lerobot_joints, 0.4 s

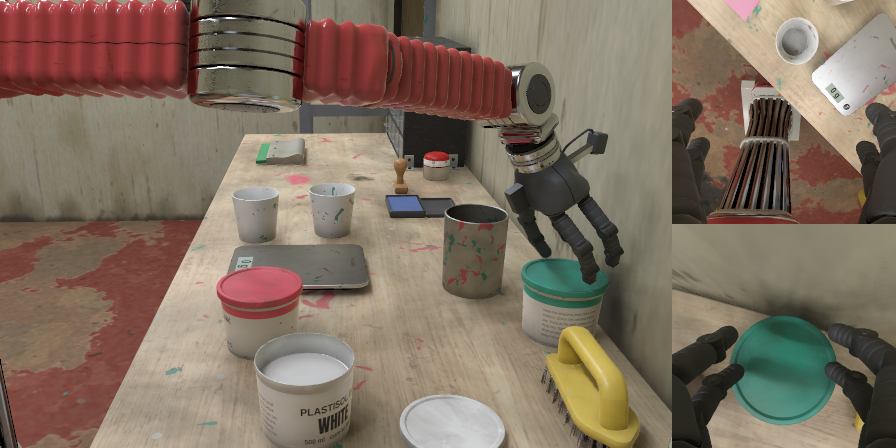R joints 97 65 -111 56 -91 50 -67, 617 -691 114, 43 -23 -87, -47 -88 0, 72, tips 18 -44 147, 18 43 147, -18 44 147, -18 -44 147. L joints 109 -1 -85 68 -76 101 -19, 497 -87 318, 0 0 -100, 0 -100 0, 126, tips 18 74 147, 18 -74 147, -18 -74 147, -18 74 147. Torso joints 492. Camera -166 -1009 436, 68 65 -34, 69 -73 0
{"right_j1.pos": 96.8, "right_j2.pos": 65.0, "right_j3.pos": -110.7, "right_j4.pos": 56.4, "right_j5.pos": -90.6, "right_j6.pos": 50.2, "right_j7.pos": -66.9, "right_grip.pos": 57, "right_thumb_x.pos": 18.4, "right_thumb_y.pos": -44.4, "right_thumb_z.pos": 146.7, "right_index_x.pos": 18.4, "right_index_y.pos": 43.4, "right_index_z.pos": 146.6, "right_middle_x.pos": -18.4, "right_middle_y.pos": 44.0, "right_middle_z.pos": 146.9, "right_ring_x.pos": -18.4, "right_ring_y.pos": -44.3, "right_ring_z.pos": 146.9, "left_j1.pos": 108.7, "left_j2.pos": -1.0, "left_j3.pos": -84.5, "left_j4.pos": 68.1, "left_j5.pos": -76.0, "left_j6.pos": 100.9, "left_j7.pos": -18.7, "left_grip.pos": 100, "left_thumb_x.pos": 18.4, "left_thumb_y.pos": 74.0, "left_thumb_z.pos": 146.6, "left_index_x.pos": 18.4, "left_index_y.pos": -74.1, "left_index_z.pos": 146.5, "left_middle_x.pos": -18.4, "left_middle_y.pos": -74.1, "left_middle_z.pos": 146.5, "left_ring_x.pos": -18.4, "left_ring_y.pos": 74.1, "left_ring_z.pos": 146.5, "t1.pos": 492.3}

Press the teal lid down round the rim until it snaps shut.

{"right_j1.pos": 94.6, "right_j2.pos": 62.4, "right_j3.pos": -113.8, "right_j4.pos": 51.9, "right_j5.pos": -84.7, "right_j6.pos": 46.5, "right_j7.pos": -70.9, "right_grip.pos": 57, "right_thumb_x.pos": 18.4, "right_thumb_y.pos": -44.2, "right_thumb_z.pos": 146.7, "right_index_x.pos": 18.4, "right_index_y.pos": 43.8, "right_index_z.pos": 146.6, "right_middle_x.pos": -18.4, "right_middle_y.pos": 44.1, "right_middle_z.pos": 146.9, "right_ring_x.pos": -18.4, "right_ring_y.pos": -44.4, "right_ring_z.pos": 146.8, "left_j1.pos": 108.7, "left_j2.pos": -1.8, "left_j3.pos": -84.7, "left_j4.pos": 66.6, "left_j5.pos": -76.1, "left_j6.pos": 101.0, "left_j7.pos": -19.5, "left_grip.pos": 100, "left_thumb_x.pos": 18.4, "left_thumb_y.pos": 74.0, "left_thumb_z.pos": 146.6, "left_index_x.pos": 18.4, "left_index_y.pos": -74.1, "left_index_z.pos": 146.5, "left_middle_x.pos": -18.4, "left_middle_y.pos": -74.1, "left_middle_z.pos": 146.5, "left_ring_x.pos": -18.4, "left_ring_y.pos": 74.1, "left_ring_z.pos": 146.5, "t1.pos": 491.4}
